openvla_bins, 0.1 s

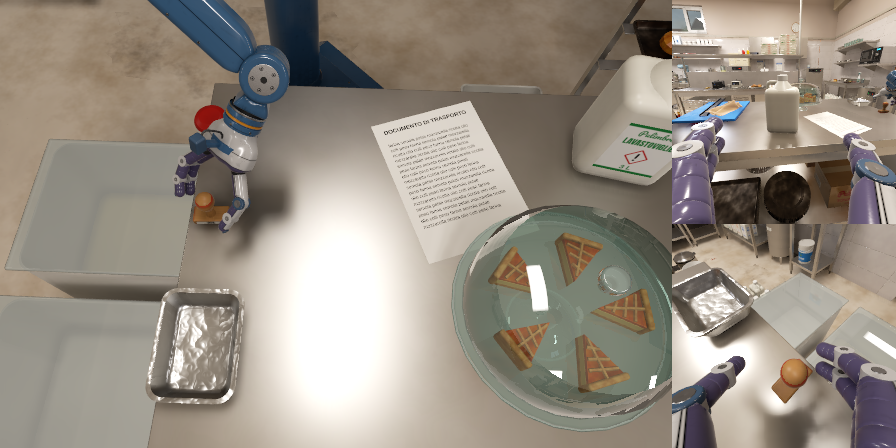R -214 -33 785, -48 77 42, -74 -61 28, 77, tips 0 -52 146, 12 43 147, -12 43 147. L 573 -579 894, -15 92 -36, -99 -12 12, 126, tips 0 75 145, 12 -74 147, -12 -74 147. Camera 776, 0 -42 -91

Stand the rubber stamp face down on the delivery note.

128 129 130 128 128 128 119 128 131 128 128 126 128 128 126 128 128 128 128 128 128 128 255 128 128 128 128 128 128 128 128 128
